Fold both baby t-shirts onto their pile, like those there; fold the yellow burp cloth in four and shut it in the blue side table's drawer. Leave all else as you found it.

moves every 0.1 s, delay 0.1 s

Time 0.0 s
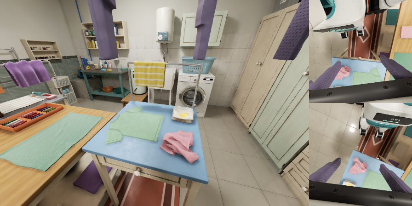C527 R535501296500600500400500499128e580470248 L470500280500600500400500498128e418469240 E500528

hold
B500500503
B500500510
B500500520
B500500530
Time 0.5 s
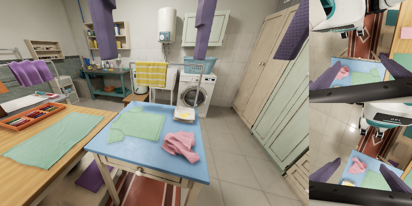C527 R535502296500600500400500499128e580470248 L470500280500600500400500498128e418469241 E500528

R499500500 L499500500 B500500539
B500500547
B500500555
B500500562
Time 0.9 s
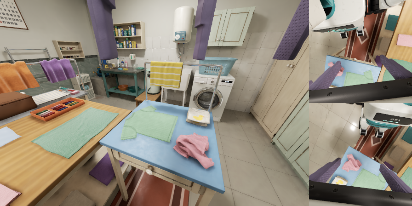C527 R535502296500600500400500499128e581470246 L470500280500600500400500498128e418469242 E500528

R499500500 B500500568
B500500572
B500500575
B500500577
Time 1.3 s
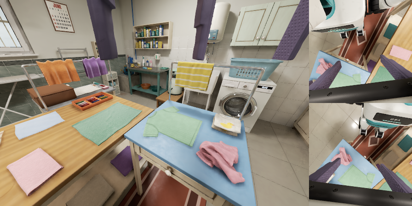C527 R535502296500600500400500499128e581470246 L470500280500600500400500498128e418469242 E500528

B500500578
L499500499 B500500577
B500500575
L500500500 B500500572
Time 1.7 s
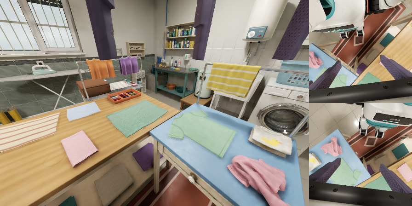C527 R535502296500600500400500499128e581470246 L470500280500600500400500498128e418469242 E500528

B500500568
B500500563
B500500556
B500500548
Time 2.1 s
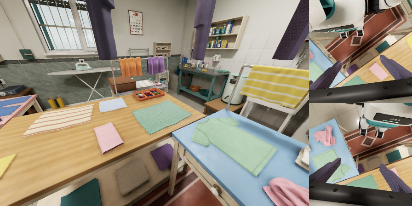C527 R535502296500600500400500499128e581470247 L470500280500600500400500498128e418469242 E500528

L501500500 B500500540
R501500500 B500500531
B500500521
B500500511
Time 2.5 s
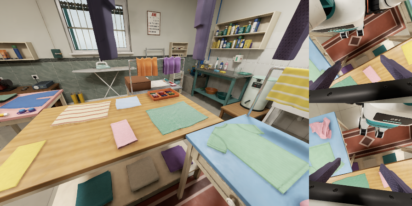C527 R535502296500600500400500499128e580470248 L470500280500600500400500498128e418469241 E500528

R501500500 L501500500 B504500504
B515500500
B530500499
B542500499
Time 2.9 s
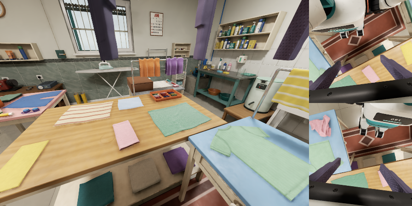C527 R535501296500600501400500499128e580470247 L470500280500600501400500498128e418469239 E500528

B546500500
B540500500
B527500500
B510500499
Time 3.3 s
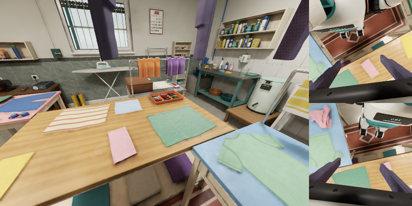C527 R535502296500600500400500499128e580470246 L470500280500600500400500498128e418469238 E500528

B501500495
B502500488
B506500479
R501501503 B510500470
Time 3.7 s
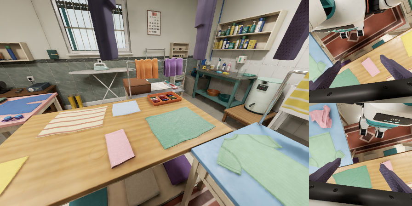C527 R535501296500600500400500499128e580470249 L470500280500600500400500498128e417469240 E500528

B514499462
B517499455
L501500501 B518499448
B520499442
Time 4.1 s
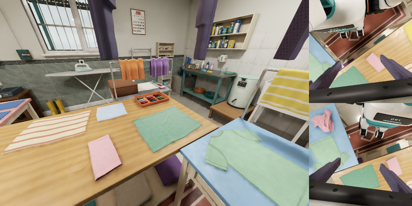C527 R535501296500600500400500499128e579470249 L470500280500600500400500498128e417469237 E500528

R501500499 B522499436
B524499431
L501500501 B525498428
B526498425
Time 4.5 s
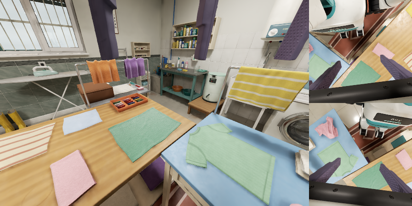C527 R535501296500600500400500499128e579470249 L470500280500600500400500498128e417469236 E500528

B527498422
B527498420
B527498420
B527498421
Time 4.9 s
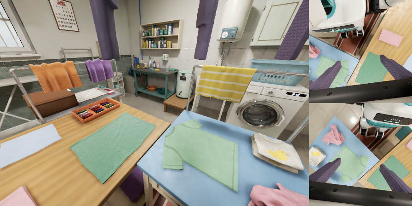C527 R535501296500600500400500499128e579470249 L470500280500600500400500498128e417469236 E500528

B527498423
B526498425
B525498427
B524499431
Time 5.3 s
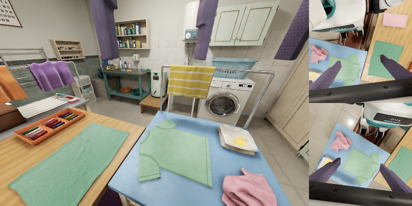C527 R535501296500600500400500499128e579470249 L470500280500600500400500498128e417469236 E500528

B522499436
B520499442
B518499448
B515499455
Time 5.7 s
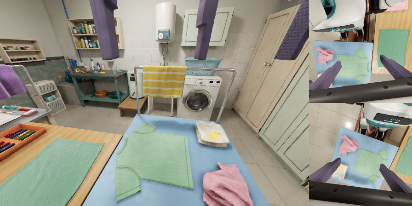C527 R535501296499600500400499499128e580470249 L470500280500600500400500498128e417469238 E500528

R499500500 B513500463
L499500499 B510500470
B507500478
B505500487
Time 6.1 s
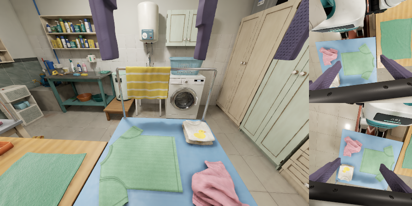C527 R535502296500600500400500499128e580470248 L470500280500600500400500498128e418469239 E500528

hold
R499500500
hold
hold
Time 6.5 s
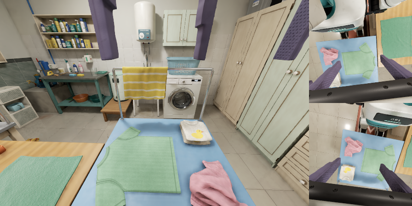C527 R535502296500600500400500499128e580470248 L470500280500600500400500498128e418469240 E500528

L500500500
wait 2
E500502
E500519
E501547
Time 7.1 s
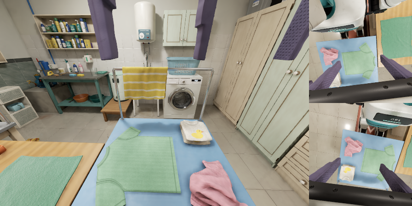C527 R535501296500600500400500499128e580470248 L470500280500600500400500498128e418469240 E500528

E501574
E501585
E501573
E501546
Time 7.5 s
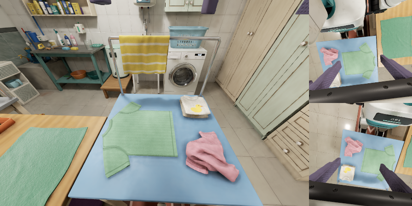C542 R535496299500600500400500499128e580465251 L470495283500600500400500499128e418463243 E500543

hold
hold
hold
hold
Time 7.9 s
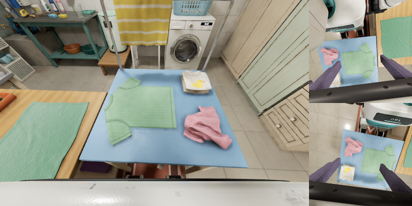C551 R536493301500600500400500499128e580462253 L471492285500600500400500499128e418460246 E500552

hold
hold
R499507500500503500497e505502503 L499507500500497500497e494503503
R498514501500507500492e509505505 L499514501500494500492e489506507
R497518502500509500500e509504503 L498518501500492500500e487507509
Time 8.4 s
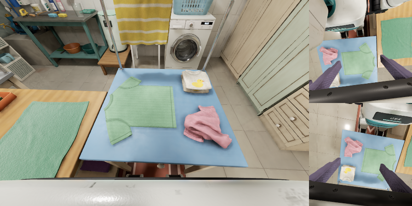C551 R535495301500600500400500503128e581462253 L470494285500600500400500496128e417461246 E500552

R497519501500509500487e509504503 L498520501500491500496e486508509
R497521500500510500500e509504502 L498521501500490500500e486508509
R496523501500511500495e509505504 L498523501500489500494e486509508
R496525502500512500500e510507507 L497525501500488499500
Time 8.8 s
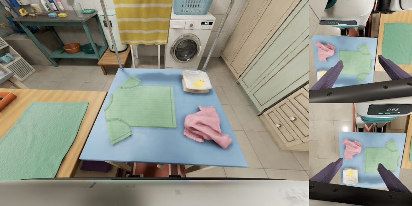C551 R534504301500600500402500518109e585464254 L470503286500600500402500481110e411464250 E500552

R496526502500513500494e510507508 L497526502500488499494e487508504
R495527501500514501500e509507507 L497528501500487500500e487511511
R495528501500514501493e509508509 L497529501499487500493e487511510
R495529501500514500500e507507508 L497530502499486500500e488510507
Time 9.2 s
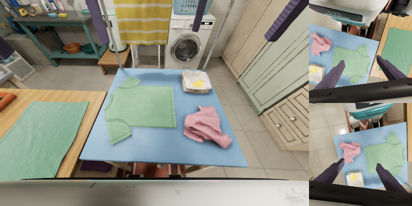C551 R532516302500600500408500538096e589467258 L468515286500600500407500462097e404468253 E500552

R495530502500515500493e505506508 L497531501500486500493e488511509
R495531502500515500500e505507509 L497531501500486500500
R495532502500515500493e506509512 L496531502500485500493
R495532501500516500500 L496533501500485500500e490511508
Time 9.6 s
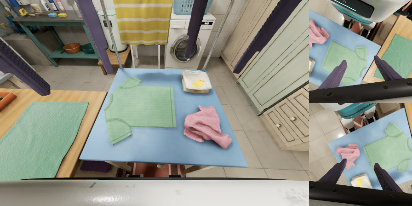C551 R529530303500600500419500558082e592470262 L467529287500600500418500443083e400473256 E500552

R495532501500516501493 L497533501500485500493e490514511
R494533502500516501500 L497533502500485500500e493509506
R495533502500516500493e498505509 L497532502500485500493e495505502
R495532501500515500500 L497532501500485500500e496504502
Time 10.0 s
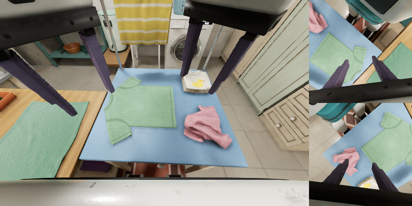C551 R527545304500600500436500577069e592472265 L465544288500600500434500425069e396477259 E500552

R495532501500515500494 L496532502500485500494e497504503
R495531502500515500500 L496531501500485500500e498503503
R495530501500515500493 L497531501500485500494e499503504
R495530501501515500500 L497531502501486500500e500503505
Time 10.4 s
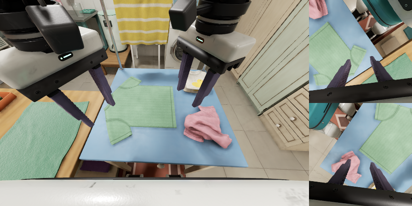C551 R525559304500600500456501590056e589473269 L464559288500600500453500412057e395479261 E500552

R495529502501514500495 L497529501501487500494e501503506
R495527502500514501500e494507513 L497527501500488500500e499507509
R496526501500513501495e498512516 L497527501500488500495e497511513
R496525501500512500500e495509513 L498526502500488500500
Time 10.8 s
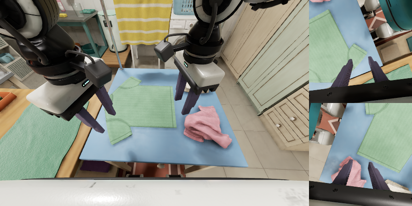C551 R523572305500600500477500597045e584474273 L462572289500600500472500404046e395481264 E500552

R496523501500511500495e490504510 L498524501500489500496
R497521501500511500500 L498521501500490499500
R497520501500510500497 L498519501500491499496
R497518501501508500500e494507509 L498518501500492500500e500508508
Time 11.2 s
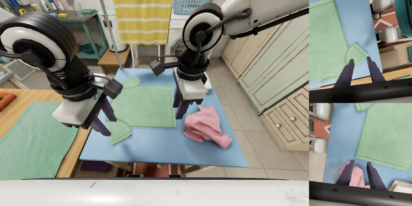C551 R521582305500600499494501600038e580477278 L461582289500600499489499401038e396484269 E500552

R497514501501507500500e500510510 L498515501501493500500e498512510
R498508501500504501500 L499508500501496500500e497509506
hold
L500500500
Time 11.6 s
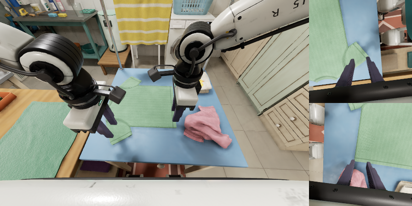C551 R520588306500600500503500600038e579480282 L461587289500600500497500400038e395487272 E500552

L500500500500500500500
R500502500 L500502500
R501510499 L499510499
R501518498 L498518498e500512510
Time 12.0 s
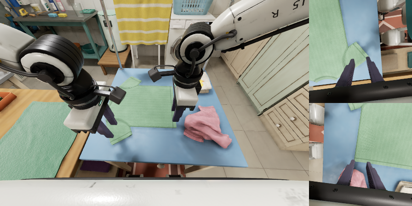C551 R520588306500600500503500600038e579480282 L461588290500600500497500400038e395488272 E500552

R501521499e497510510 L499521498e497519513
R501522499e501516513 L499521499e496522513
R501521499500501500500e503519514 L498522498e496522512
R501520499e503519513 L498521498e498517510
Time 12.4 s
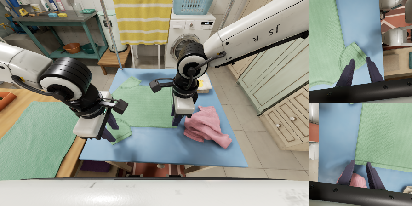C551 R521598305500600500503500600038e578485287 L460598289500600500497500400038e394495277 E500552

R500514499e501513509 L499514499
R500508499 L500508500
R500505500 L500506500
R500506500 L500505500e498509503
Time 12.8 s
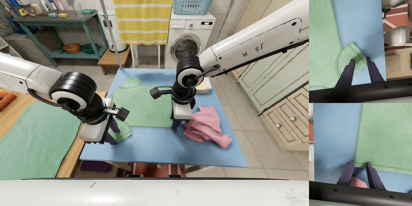C551 R521603305500600500503500600038e579491291 L460604288500600500497500400038e394500281 E500552

R500506500 L500505500e496512503
R500505500e502507504 L500505500e497511503
R500506500e503508504 L500506500e499508503
hold
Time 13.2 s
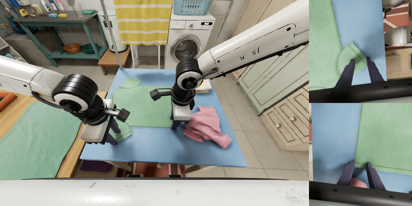C551 R521605305500600501503499600037e579492292 L460605289500600500497500400038e393504282 E500552

hold
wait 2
R500505500499500500496 L500505500499499500496
R500504500
R500503500499499500492 L500503500500500500492
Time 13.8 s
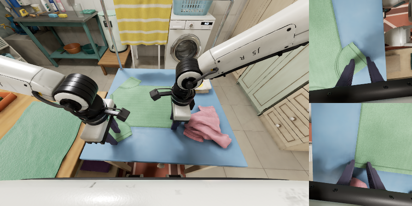C551 R521605305501600501504499600037e579492292 L460605289500600500498500400038e393504282 E500552

hold
hold
hold
R500503499499500500496 L499503500500500500496
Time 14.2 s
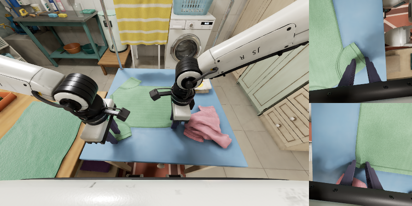C551 R521604305501600501503499600030e579492292 L460604288500600500498500400030e393504282 E500552

hold
hold
hold
R500503499499500500494 L499503500500500500493
hold
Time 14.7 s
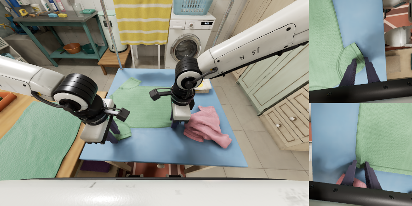C551 R521604305501600501503499600026e579492292 L460605288500600500498500400027e392504282 E500552

hold
hold
R501503499499500501493 L499503500499500501494
hold
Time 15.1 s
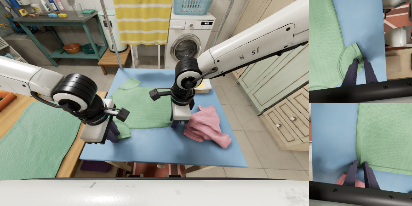C551 R521604305501600501503499600013e579492292 L460605288500600500498500400014e392504282 E500552

hold
L500503500500500500500
R501503499499500499493 L500503500500500500493
R501503499499500499493 L499503500500500500493
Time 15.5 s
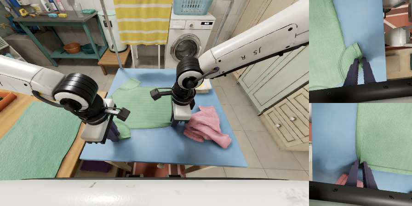C551 R521604305500600501503499600005e580493292 L460605288500600500498500400006e393504282 E500552

hold
hold
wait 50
R501499500496501500500 L499494503498500501500
R501494501493500500500 L499485507496500501500
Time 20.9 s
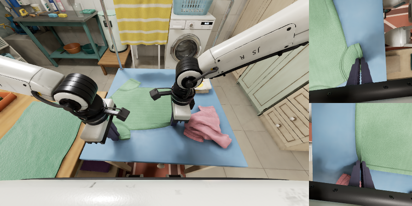C551 R521604305500600500503499600005e579493292 L460605288500600500498500400005e392504282 E500552

R500491503492500500500 L501480511495500500500
R500489504493500500500 L501479512495500500500
R500489504493500500500 L500480515495500500500
R500490505492500501500 L500482517495500500500
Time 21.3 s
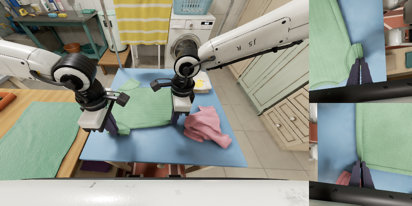C551 R521601306500599490503510599005e582496293 L460597292500600493498493400005e392502280 E500552

R500491505492500501500 L501484518495500500495
R500492505493500500500 L501485520496501500500e509496505
R500493507493500500500 L501487522496501501500
R500494507492500500500 L501490523496500501500
